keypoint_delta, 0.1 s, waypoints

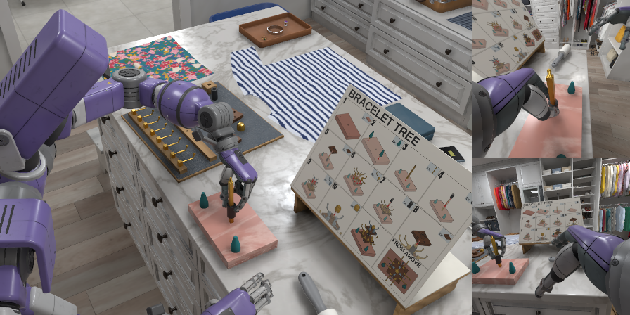R -6 863 612, 8 64 77, 88 -41 25, 96, tips 15 -12 123, 21 106 124, 4 106 125, -13 107 122. L -13 918 910, -23 89 -39, -88 -2 48, 8, tips 15 -31 124, 15 -61 125, 7 -45 63, -10 -42 56. Base. Camera 1904, 0 64 77, 100 0 0

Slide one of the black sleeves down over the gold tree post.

R499499500501501499502502499t500500500i500500500m500500500r500500500 L500517500507500496493500504t503479493i503519493m500500500r500501501 B500500500
